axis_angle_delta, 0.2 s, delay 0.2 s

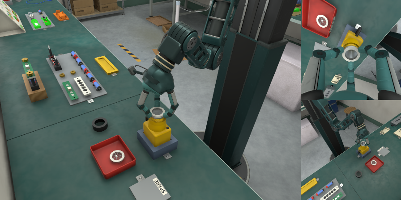R 451 137 156, 0 0 -100, -100 0 0, 43, tips 0 -29 152, 26 15 152, -26 15 152. Base. Camera 745 609 636, -39 -68 -62, -87 49 1

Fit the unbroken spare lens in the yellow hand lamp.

position: 0.0 -0.1 0.6; rotation: -0.08 0.39 -0.92 0.8; gripper: 4.8; thumb: 0.0 -0.3 0.0; index: 0.2 0.1 0.0; middle: -0.2 0.1 0.0
